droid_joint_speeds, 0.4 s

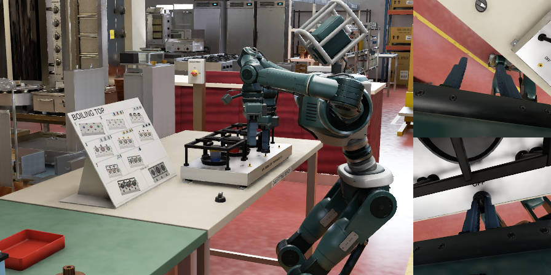R joints 118 14 -106 123 -71 69 127, 286 -5 919, 0 0 -100, -44 -90 0, 10. L joints 142 71 -126 110 -71 98 35, 384 362 1012, -1 0 -100, 0 -100 0, 53. Torso joints 314. Base. Camera 603 2192 1362, -4 -98 -18, -100 4 0

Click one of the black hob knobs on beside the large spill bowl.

[-0.01, -0.01, -0.02, 0.00, -0.03, -0.02, 0.01, 1.00, 0.00, 0.00, 0.00, 0.00, 0.00, 0.00, 0.00, 0.52, 0.000, 0.000, 0.000, 0.000]
